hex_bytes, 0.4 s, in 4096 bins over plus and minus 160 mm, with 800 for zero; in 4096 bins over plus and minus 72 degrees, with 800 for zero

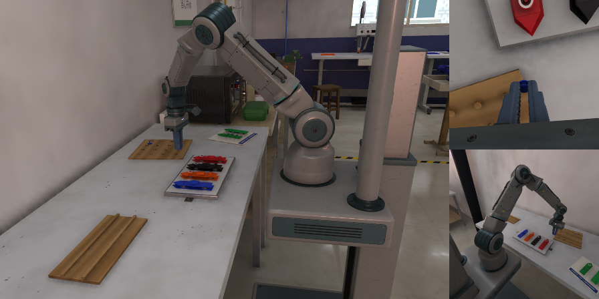R -189 438 1197, -1 100 0, -32 0 -95, 9. Base. Camera 499, -1 36 93, 100 3 0

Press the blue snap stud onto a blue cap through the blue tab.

B8CBF675180080979EFFF800800800
